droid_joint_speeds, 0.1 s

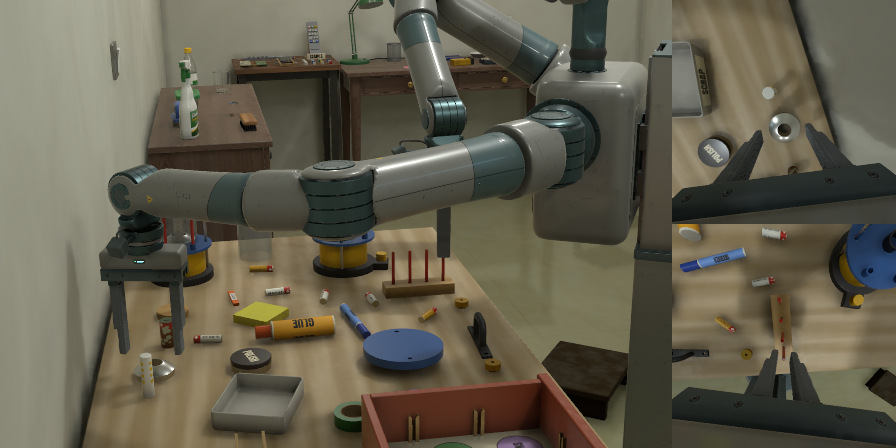R joints 125 -8 -113 131 -76 48 108, 299 79 88, 0 0 -100, 31 -95 0, 22. L joints 90 63 -93 71 91 -87 -64, 637 590 53, 0 0 -100, 95 30 0, 78. Torso joints 619. Base. Camera -194 1785 688, 37 -88 -30, -92 -38 -3

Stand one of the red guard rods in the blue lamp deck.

[-0.01, -0.01, -0.01, 0.01, -0.03, -0.01, 0.02, 0.83, 0.00, 0.00, 0.00, 0.00, 0.00, 0.00, 0.00, 0.39, 0.000, 0.000, 0.000, 0.00]
